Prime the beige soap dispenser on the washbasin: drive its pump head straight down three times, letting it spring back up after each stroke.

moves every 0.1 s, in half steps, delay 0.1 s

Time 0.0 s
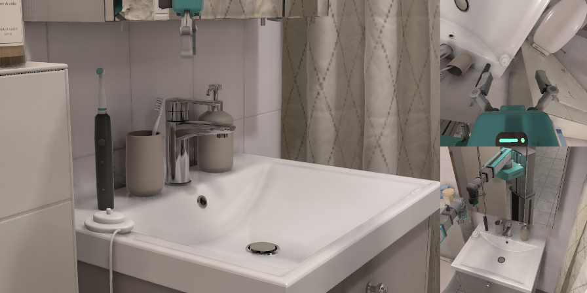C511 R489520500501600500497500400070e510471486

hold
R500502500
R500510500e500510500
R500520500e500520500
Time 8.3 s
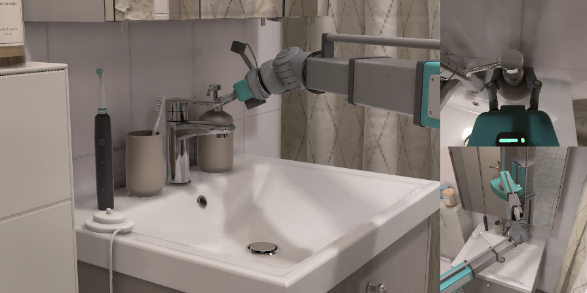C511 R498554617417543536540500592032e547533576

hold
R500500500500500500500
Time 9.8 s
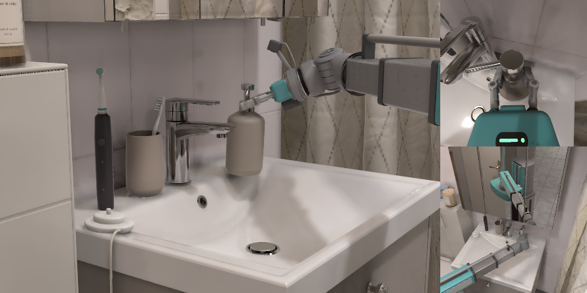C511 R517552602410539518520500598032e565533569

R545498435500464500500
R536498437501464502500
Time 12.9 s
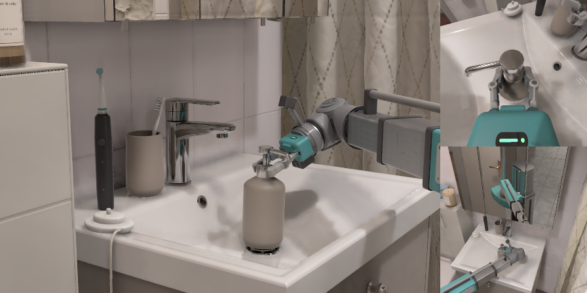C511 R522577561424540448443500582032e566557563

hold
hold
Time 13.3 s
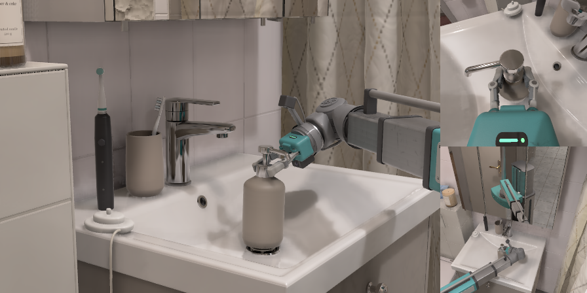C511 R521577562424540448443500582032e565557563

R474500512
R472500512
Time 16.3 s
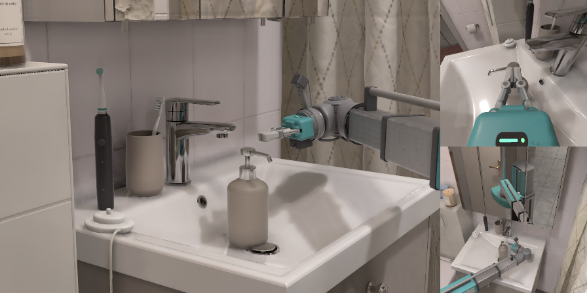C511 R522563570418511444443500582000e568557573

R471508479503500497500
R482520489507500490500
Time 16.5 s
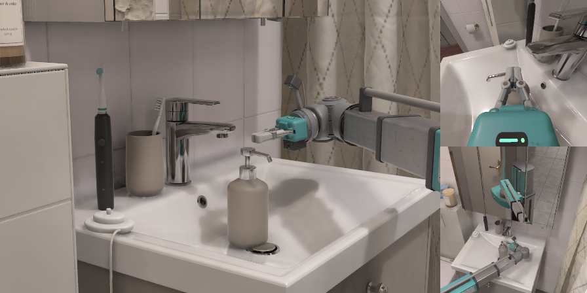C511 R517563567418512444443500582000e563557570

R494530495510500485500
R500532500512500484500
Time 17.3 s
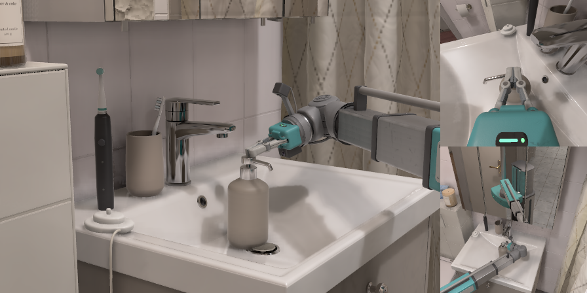C511 R516569566420526446443499582000e562557569

hold
R499508502498500499500
R499492502493500506500
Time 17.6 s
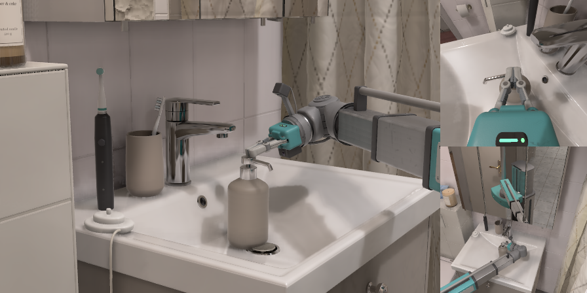C511 R516569566420525445443499582000e562557569

R499478502491500511500
R502468501489500514500
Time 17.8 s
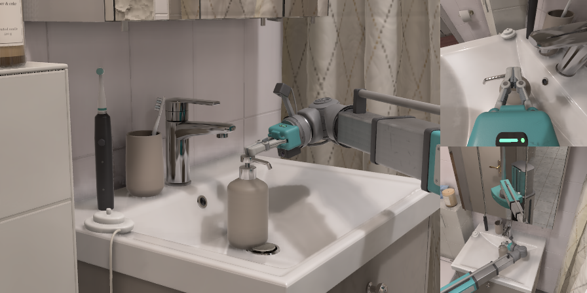C511 R516567566419519444443500582000e562558569

R501476502493500510500
hold
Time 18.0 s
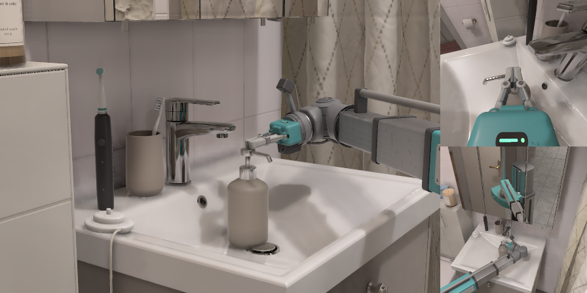C511 R516565566418514444443500582000e563558569

R500506500503500495500
R499524498509500487500
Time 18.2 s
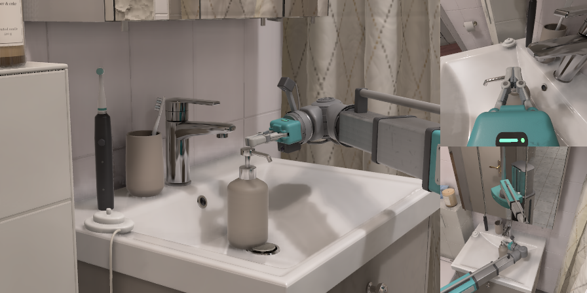C511 R516565566419516444443500582000e563558569

R498532499511500482500
R498534499511500482500
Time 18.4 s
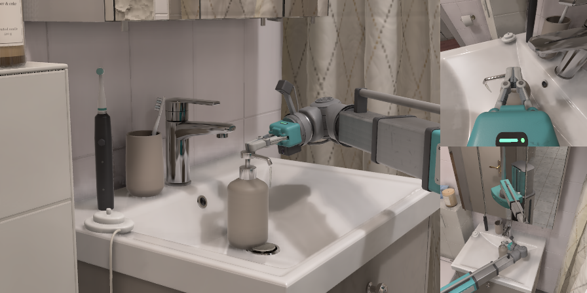C511 R516568566420523445443500582000e562557569

R498526499509500487500
hold
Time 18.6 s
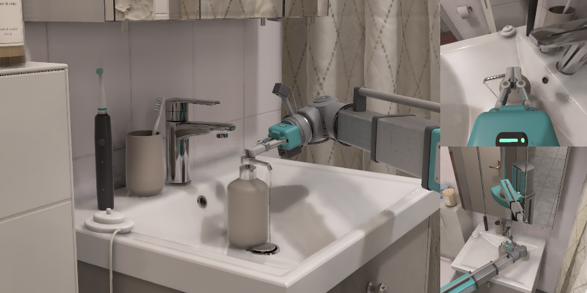C511 R516569566420526446443499582000e562557569

R496506501498500501500
R498492501493500506500
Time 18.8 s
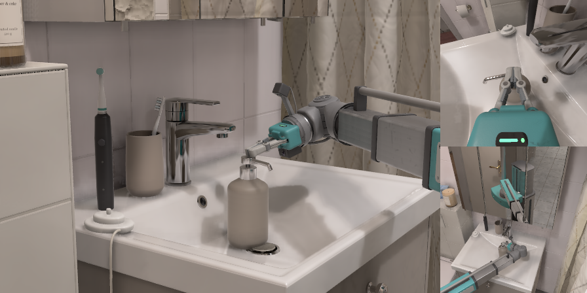C511 R516569566420525445443499582000e562557569

R500478500491500511500
R500470500490500515500
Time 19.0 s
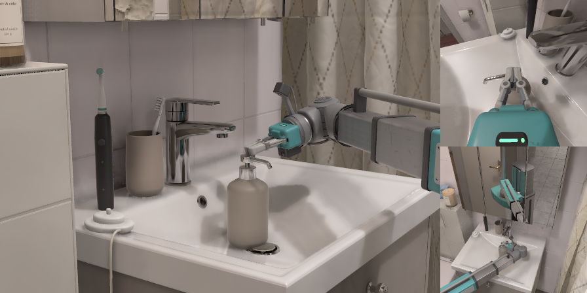C511 R516568566419521445443500582000e562557569

R498478501493500510500
R500490500
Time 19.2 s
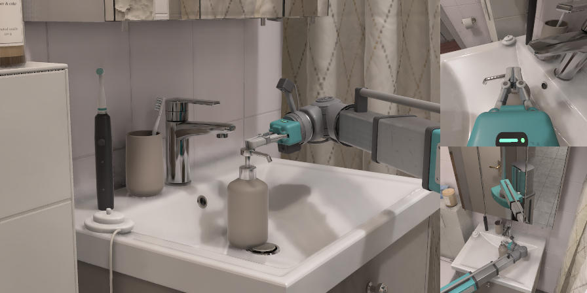C511 R516565566418515444444500583000e563557569

R500506500503500497500
R500524500507500490500
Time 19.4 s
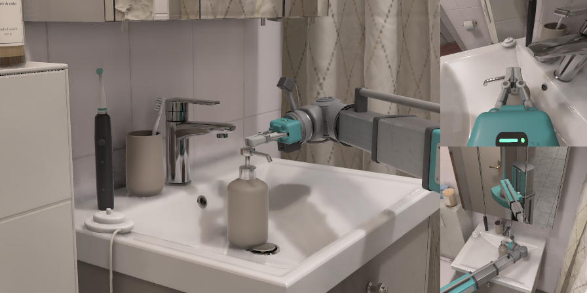C511 R516565566418515444443500583000e563557569

R499534498510500485500
R498536499511500482500
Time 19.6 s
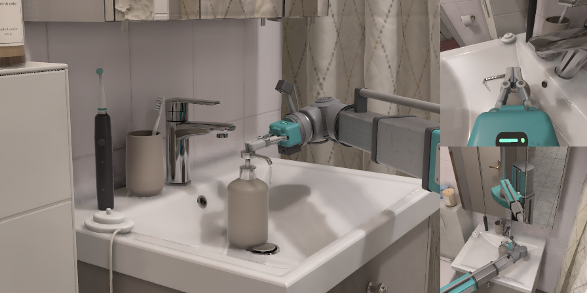C511 R516568566419522445444500583000e562558569

R498524499509500487500
hold
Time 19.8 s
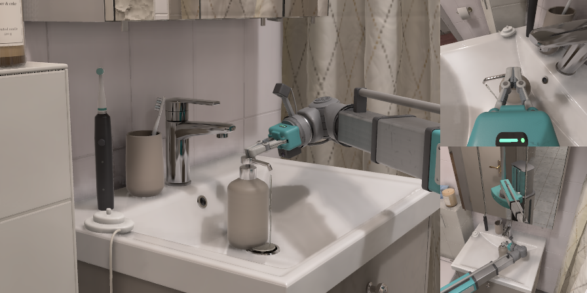C511 R516569566420525446444499583000e562557569

R496506501499498498500
R498492501495498504500
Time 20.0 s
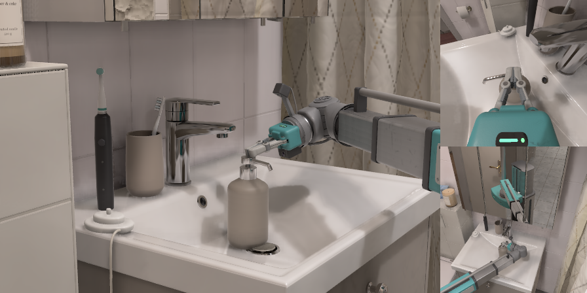C511 R516569566420525445443499582000e562557569

R500474500489500512500
R504466501488500516500
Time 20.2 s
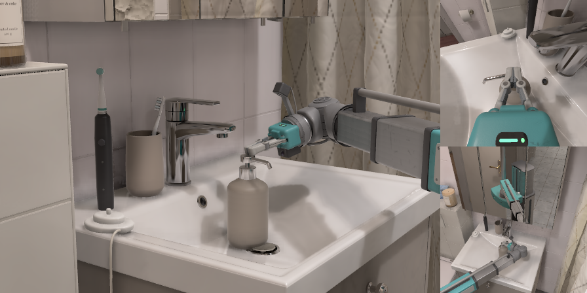C511 R516568566420521444443500582000e562557569

R513476509493500510500
R524492518
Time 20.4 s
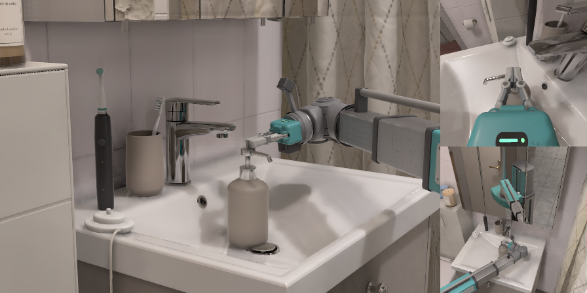C511 R517564567418514444443500582000e564557570

R535514525506500492500
R535536525513500482540
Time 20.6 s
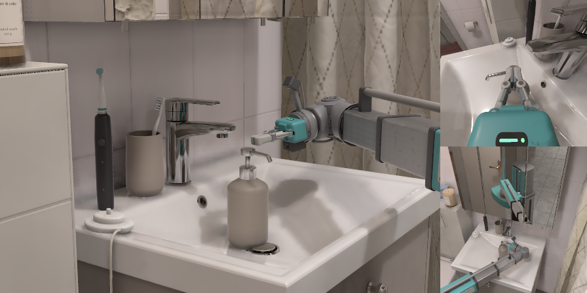C511 R521565569419517444443500582000e567557572

R521548515518500476540
R507552504519500473540
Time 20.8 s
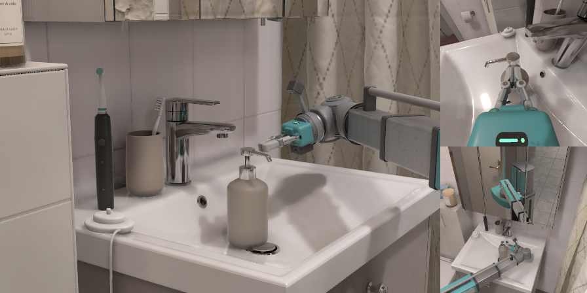C511 R523569571420524445443500582001e568557573

R498544499514500477540
R495530497510500485540
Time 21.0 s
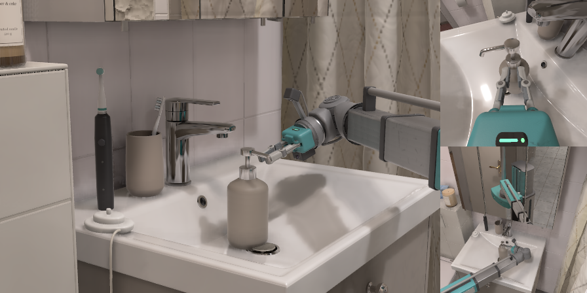C511 R523575571423537447443500582020e567557573

R497516497506500492533
hold
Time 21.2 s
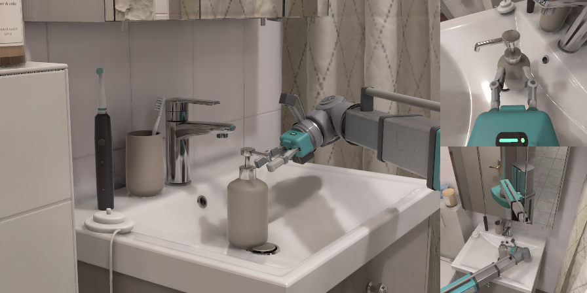C511 R523577571425541448443500582037e566557572

R500500500
hold
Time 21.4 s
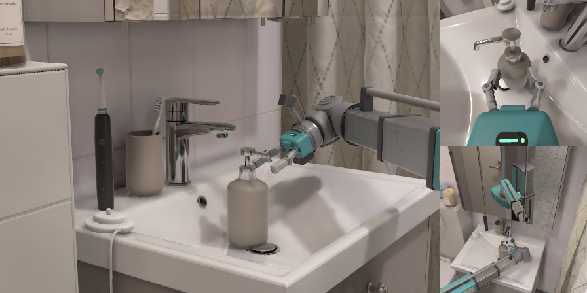C511 R523577571425541448443500582053e566557572

R498500499
R487502491502500499500
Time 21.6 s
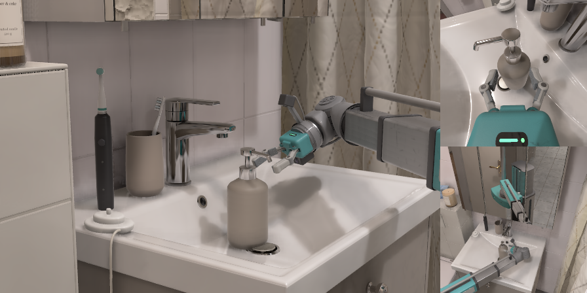C511 R523577571425541448443500582053e566557572

R477504484501500498500
R469504478501500498500
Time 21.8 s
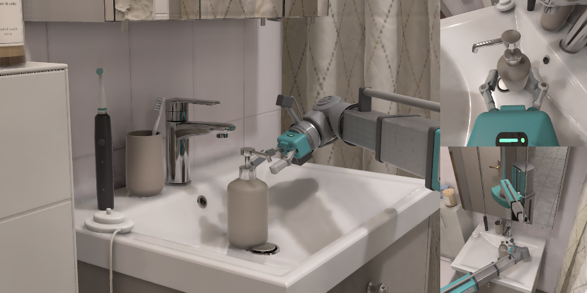C511 R520578569425542448443500582053e564557570

R466504477501500498500
R471504479
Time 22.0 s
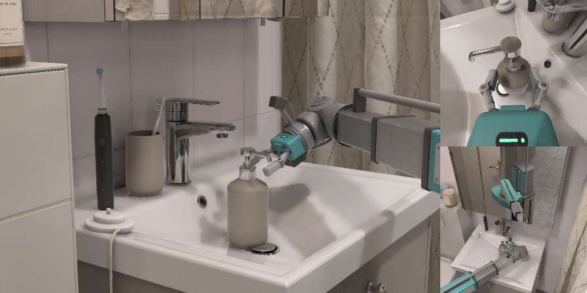C511 R516578566426543449443500582053e560557568

R482502487
R492500494
